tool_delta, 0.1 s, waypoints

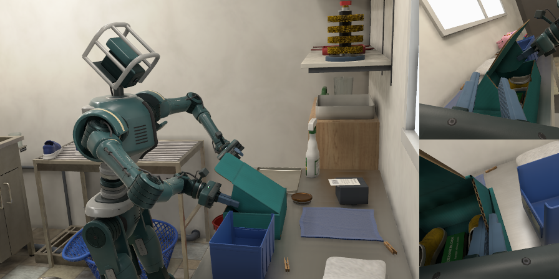R 57 597 1497, 92 31 -25, -29 8 -95, 3. L 81 518 1794, 24 -5 -97, -74 63 -22, 30. Base. Camera 1598, -1 24 97, 100 6 0

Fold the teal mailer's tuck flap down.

R500500500500500500501 L531501522464528529500 B500500500
